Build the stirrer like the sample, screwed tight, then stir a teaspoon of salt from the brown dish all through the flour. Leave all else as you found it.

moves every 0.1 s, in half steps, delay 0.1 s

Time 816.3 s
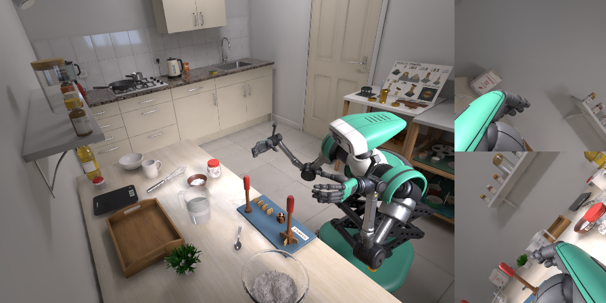C529 R538667551508493401401492493096t515488623i521606624m504606625r487607622l472604602e614737595 L567630430407488536534513593096t515512623i521394624m504394625r487393622l472396602e626724427

hold
E502509
E508533
E515568
E523602
E529628
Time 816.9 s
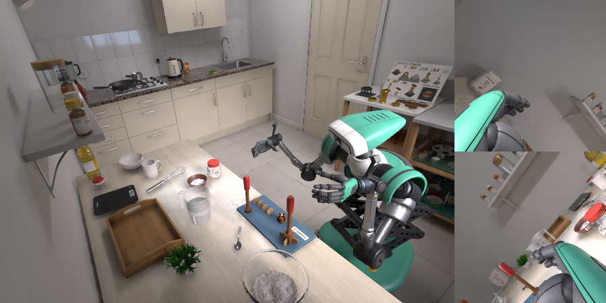C529 R538667551508493401401492493096t515488623i521606624m504606625r487607622l472604602e614737595 L567630430407488536534513593096t515512623i521394624m504394625r487393622l472396602e626724427

E532638
E531633
E525610
E517575
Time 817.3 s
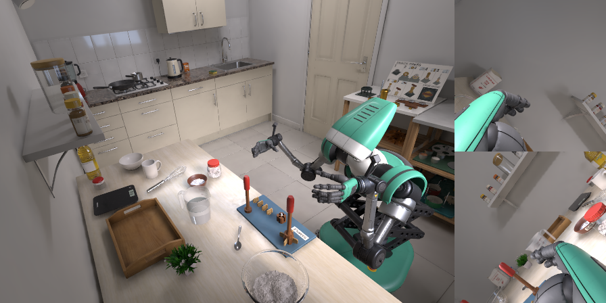C529 R538667551508493401401492493096t515488623i521606624m504606625r487607622l472604602e614737595 L567630430407488536534513593096t515512623i521394624m504394625r487393622l472396602e626724427

hold
hold
hold
hold
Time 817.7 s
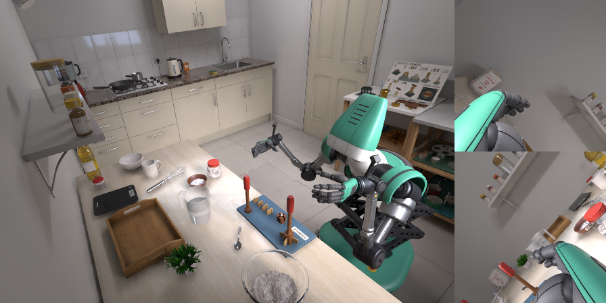C529 R538667551508493401401492493096t515488623i521606624m504606625r487607622l472604602e614737595 L567630430407488536534513593096t515512623i521394624m504394625r487393622l472396602e626724427

hold
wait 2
R502494501 L502494501
R502484501e504484506 L504484501e497488514
R504472501499500502500e511468511 L506472502499500502500e501480526
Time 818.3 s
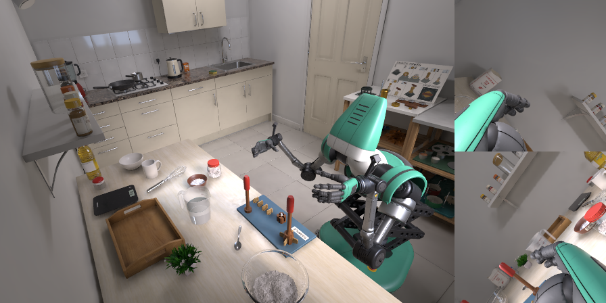C529 R538667551508493401401492493096t515488623i521606624m504606625r487607622l472604602e614737595 L567629430407488536534513593096t515512623i521394624m504394625r487393622l472396602e626724427

R506462502e516454508 L507462503e510470534
R506458502e519446507 L506458502e517462534
R502448501e515438506 L504450501e517452534
R502442501e512432507 L502442501500500500500e514444531
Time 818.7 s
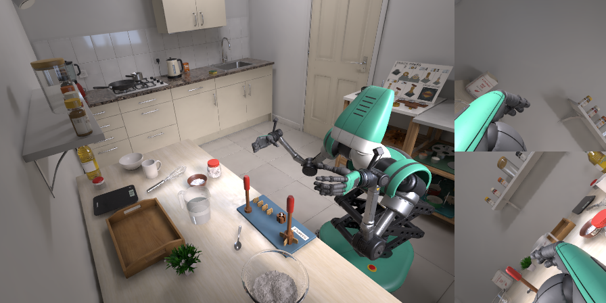C529 R539658551508493401401491493096t515488623i521606624m504606625r487607622l472604602e616729597 L568621431408487536534514593096t515512623i521394624m504394625r487393622l472396602e627717432

R502442501e510434506 L502442501e514444529
R499446502e513436505 L500446500e517446528
R499452502499500502500e515438501 L500452500500500500500e522452528
R500454500e515440501 L500456500e524452526
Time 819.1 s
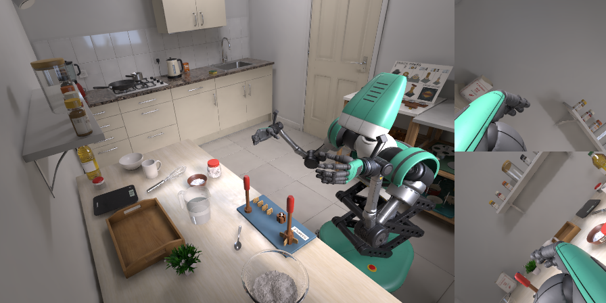C529 R539647551508493401401491493096t515488623i521606624m504606625r487607622l472604602e618716598 L569609431408487536534514593096t515512623i521394624m504394625r487393622l472396602e630706438

R500456500e515442501 L502456501e523454524
R500458500e513444501 L500458500e522452521
R500456500e513444501 L500456500e518452520
R500458500e511444500 L500458500e518452520
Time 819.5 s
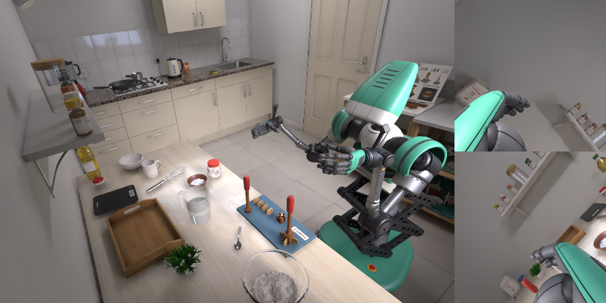C529 R539638551508492401401490493096t515488623i521606624m504606625r487607622l472604602e621704598 L569600431408487536534514593096t515512623i521394624m504394625r487393622l472396602e634696443

R499458502e511444500 L500458500e520452521
R499456502e511444500 L500458500e518452520
R500456500e511444500 L500458500e516452519
R500458500501502498500e511446500 L500458500e516452519
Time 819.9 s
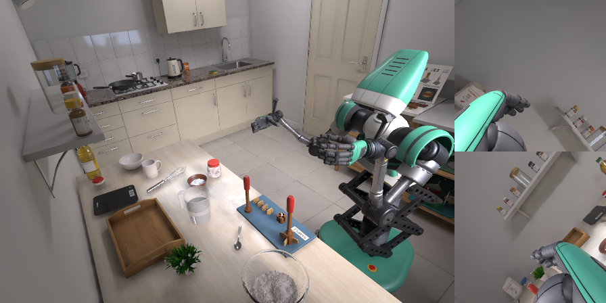C529 R539629551508492401401490493096t515488623i521606624m504606625r487607622l472604602e623693598 L569591431408486536534514593096t515512623i521394624m504394625r487393622l472396602e638687446

R500460500e511446500 L498458499e515450517
R500456500e508446501 L498454499e513448516
R500458500e508446501 L498458499e515450517
R500456500e506446500 L500456500e512450518
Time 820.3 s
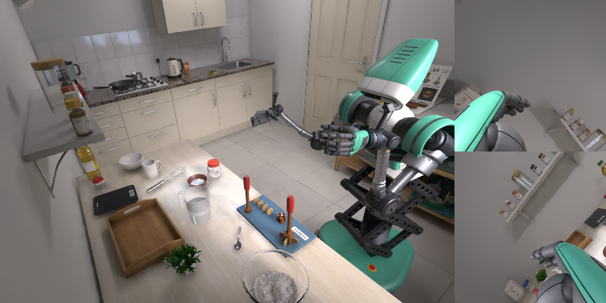C529 R539621551508493401401490493096t515488623i521606624m504606625r487607622l472604602e625682598 L568583431408487536534514593096t515512623i521394624m504394625r487393622l472396602e641677450

R497456501e506446500 L500458500e511450517
R498458499e506448500 L500460500501500498500e511450517
R500460500e506448500 L498460499e511450517
R500458500e506448500 L498458499e509450516
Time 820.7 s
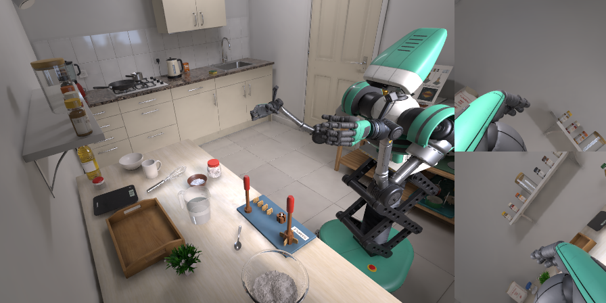C529 R539612551508493401401491493096t515488623i521606624m504606625r487607622l472604602e626671598 L568575431408487536534514593096t515512623i521394624m504394625r487393622l472396602e643667453

R499458502e506448502 L498458499e509450516
R497458501501500498500e506448502 L498458499e506450517
R498462499e506450500 L498462499e507452520
R498468499e509454499 L498470499e512456520
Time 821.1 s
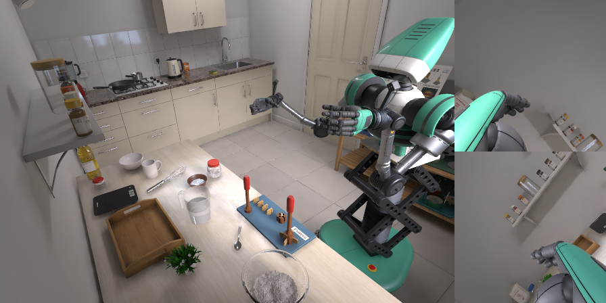C529 R539604551508493401401491493096t515488623i521606624m504606625r487607622l472604602e628661599 L568566431408487536534514593096t515512623i521394624m504394625r487393622l472396602e645657457

R500478500e511462500 L498478499499500497500e512466520
R500486500e506476500 Le506478517
R498498499
hold
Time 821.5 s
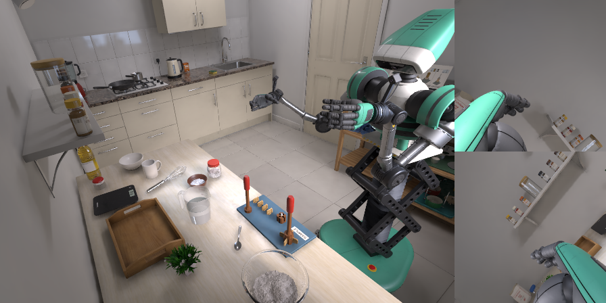C529 R539600551508493401401491493096t515488623i521606624m504606625r487607622l472604602e629653598 L568563430407488536534514593096t515512623i521394624m504394625r487393622l472396602e647650460

hold
L500496500
hold
L502496501
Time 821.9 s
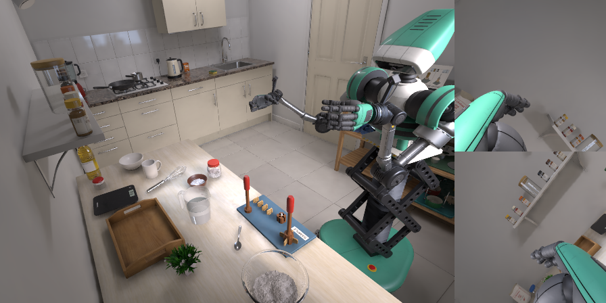C529 R538601551508493401401492493096t515488623i521606624m504606625r487607622l472604602e629653598 L567563430407488536534514593096t515512623i521394624m504394625r487393622l472396602e647650461

B503500503
B508500511
B516501521
B523502530
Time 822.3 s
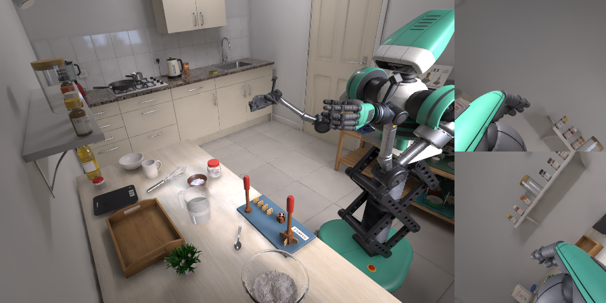C529 R537600548510493401401491491096t515488623i521606624m504606625r487607622l472604602e627653597 L568562428407488534533514594096t515512623i521394624m504394625r487393622l472396602e647650460

B530503537
B535503544
B539503549
B541503552
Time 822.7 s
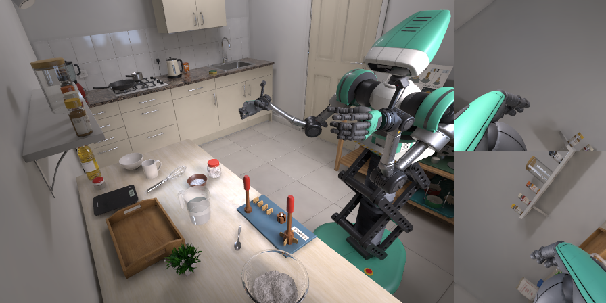C529 R523600526520493402402491480096t515488623i521606624m504606625r487607622l472604602e610653587 L567563411404488524522514597096t515512623i521394624m504394625r487393622l472396602e643650452

B541504553
B541504552
B539504549
B535503545
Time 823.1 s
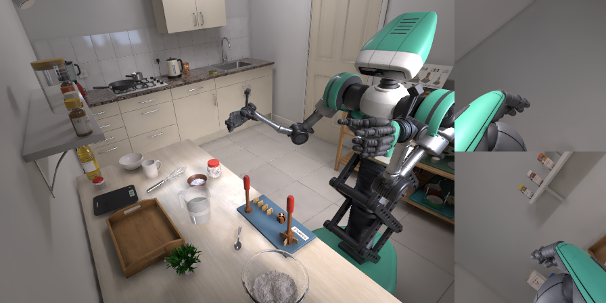C529 R508600496534493406406491466096t515488623i521606624m504606625r487607622l472604602e586653569 L569563388401488510508514599096t515512623i521394624m504394625r487393622l472396602e638650440

B530502539
B524501531
B517501522
B509501512
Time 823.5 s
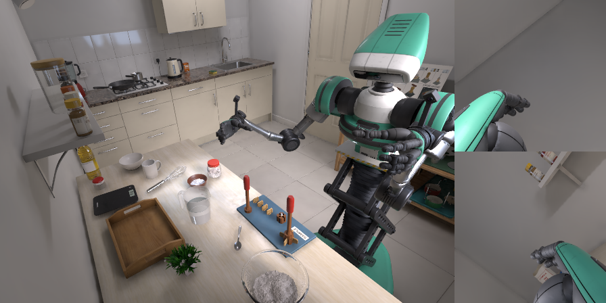C529 R501601473544493410410492457096t515488623i521606624m504606625r487607622l472604602e570653552 L572563372401488500498514599096t515512623i521394624m504394625r487393622l472396602e636650430

hold
hold
hold
hold
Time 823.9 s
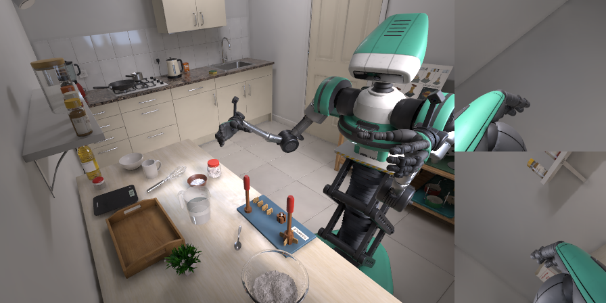C529 R501600471545493411411491456096t515488623i521606624m504606625r487607622l472604602e567653549 L573562370401488498497514599096t515512623i521394624m504394625r487393622l472396602e636650428

hold
hold
hold
hold
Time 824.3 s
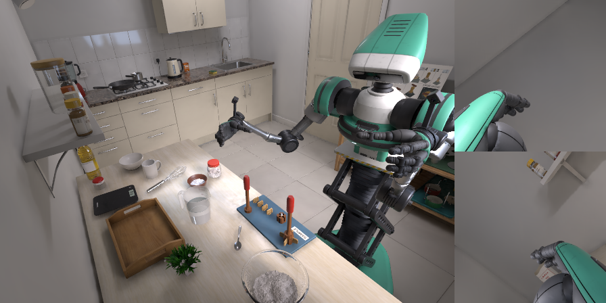C529 R501600470545493411411492456096t515488623i521606624m504606625r487607622l472604602e567653549 L573563370401488498497514599096t515512623i521394624m504394625r487393622l472396602e636650429

hold
Ri499500500m500493500r500499500
Ri497500500m500467494r500480501l501492504
Ri495500500m501444473r501448487l503463506
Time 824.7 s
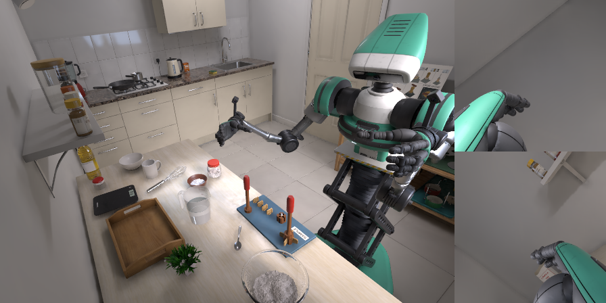C529 R501600471545493411411491456096t515488623i521606624m504602625r487606622l472604602e567653549 L573563370401488498497514599096t515512623i521394624m504394625r487393622l472396602e636650429

Ri495500500m502448456r502437457l507439486
Rm501470460r502456447l506444457
Rr502484459l505472452
Rm501498492r501498486l501496470
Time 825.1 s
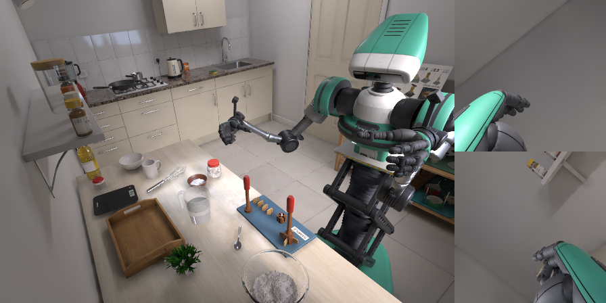C529 R501600471545493411411491456072t515488623i515605624m506544582r489540577l480539579e567653549 L573563370401488498497514599096t515512623i521394624m504394625r487393622l472396602e636650429

Rm501499494r500500498l500501493
Rr500500498l500500498
Rm500500497r500501496l500500498
Rl500500498
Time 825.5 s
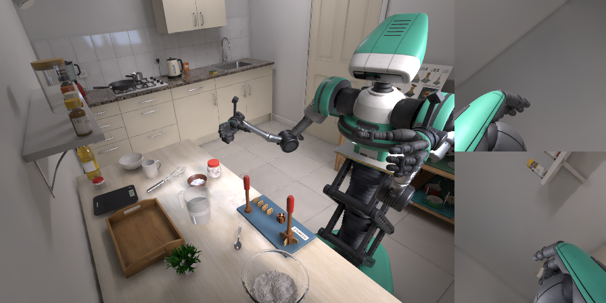C529 R501600471545493411411491456072t515488623i515605624m506543575r490540569l479539561e567653549 L573563370401488498497514599096t515512623i521394624m504394625r487393622l472396602e636650429

Rr500500498
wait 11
R504508501503498508500t500502501i500494502
R510518501508498521500t500507502i500487502
R517534502514496538500t500512501i500484501
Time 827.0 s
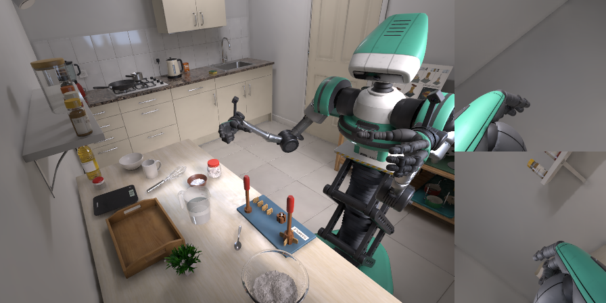C529 R501601471545494411411490455071t515488623i515605624m506543574r490540566l479539560e567653549 L573563370401488498497514599096t515512623i521394624m504394625r487393622l472396602e635650429

R523546502520494552500t500513501i500488500
R528558502524492562500t500510500i500491500
R534562502526492566500i500489500
R534562502527492567500i500488500
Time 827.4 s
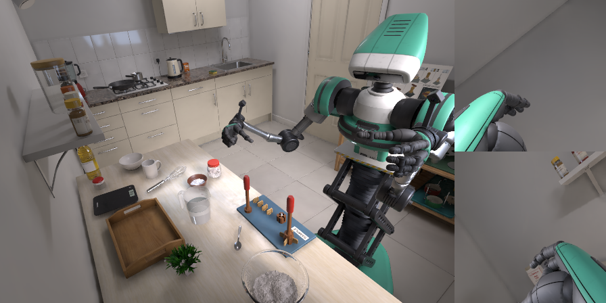C529 R505610471546520413419468450049t515501626i515588625m506543574r490540566l479539560e568654552 L573563370401488498497514599096t515512623i521394624m504394625r487393622l472396602e635650429

R534564502527492567500t500501498i500489500
R537564502527490567500t500507499i500488500
R538566500527490567500t500510500i500488500
R538566500526490566500t500511500i500488500
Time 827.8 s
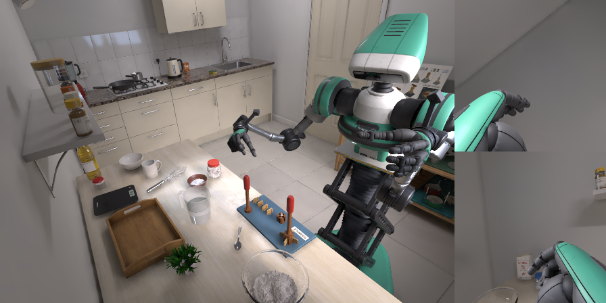C529 R512625472533554423443446438037t515506625i515573626m506543574r490540566l479539560e572655557 L573563370401488498497514599096t515512623i521394624m504394625r487393622l472396602e635650429

R537568499526486566500t500511500i500494500
R537572499529478560500t500511500i500496500
R534578496533470556500t500511500
R531582496535464550500t500511500
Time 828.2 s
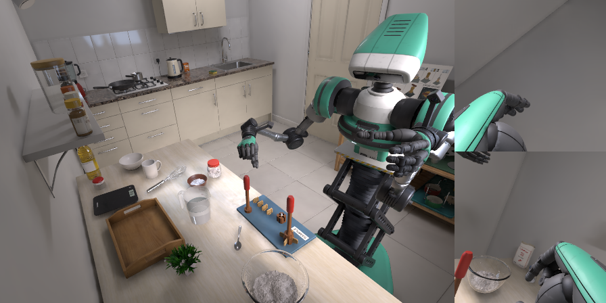C529 R518639472509577437476441423019t515519625i515563626m506543574r490540566l479539560e577657563 L573563370401488498497514599096t515512623i521394624m504394625r487393622l472396602e635650429

R530586495535460547500t500504499i500495498
R531586496538458544500t501516496i503483494m500500498r500500498l500501498
R532586495538456544500t500504500i500501500m500501500r500500501l501500500
R532586495538456544500t501509498i501495498m500500499r500500499l500500499
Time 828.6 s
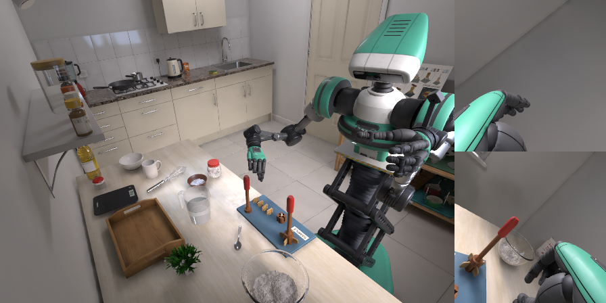C529 R524657472494591459515460410005t515530624i516556624m506543574r490540566l479539559e575654567 L573563370401488498497514599096t515512623i521394624m504394625r487393622l472396602e635650429

R531588496535460541500t502516494i502489494m500500497r500501498l500500498
R527584498531466534500t500497501i499506501m500500501r500500501l500500501
R521580498522474526500r500500501
R510570498513486515500t499492503i498511504m500500502l500500502
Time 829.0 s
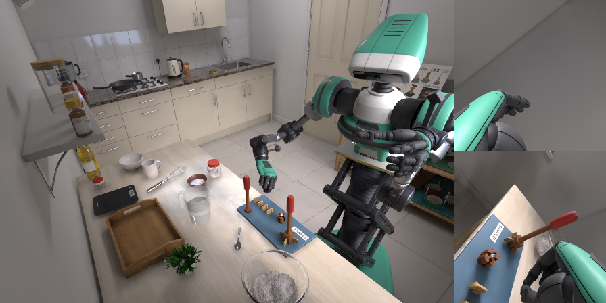C529 R530675472476595478548491413000t516540622i517551622m506544572r490541564l479539558e572651569 L573563370401488498497514599096t515512623i521394624m504394625r487393622l472396602e635650429

R504562501
R501546501
R500530500500500500500
R499512499
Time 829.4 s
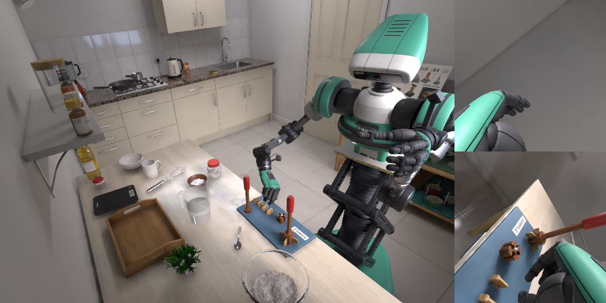C529 R531687472471594482554500416006t515532625i515562626m506544574r490540566l478539560e573652569 L573563370401488498497514599096t515512623i521394624m504394625r487393622l472396602e635650429

R500504500
hold
hold
hold
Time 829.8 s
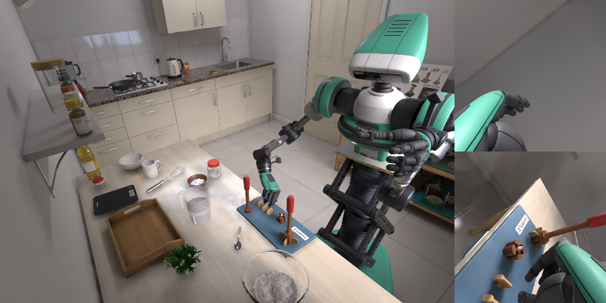C529 R531689471471594482554500416006t515531625i515562626m506544574r490540566l478539560e574652569 L573563370401488498497514599096t515512623i521394624m504394625r487393622l472396602e635650429

R499512499500498500500e507508493
R498526496
R500542494500498500500
R501548496500498500500
R500542497
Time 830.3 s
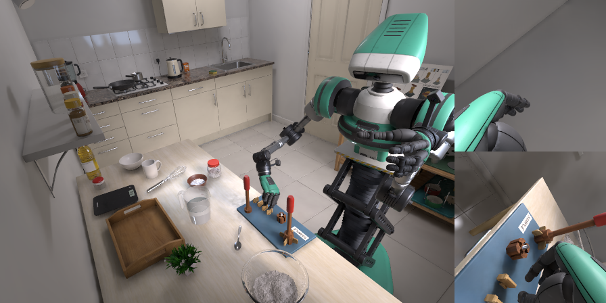C529 R531694471471594481555500416006t515531625i515562626m506544574r490540566l478539560e575654567 L573563370401488498497514599096t515512623i521394624m504394625r487393622l472396602e635650429

R500528500
R500512500
hold
R500500500
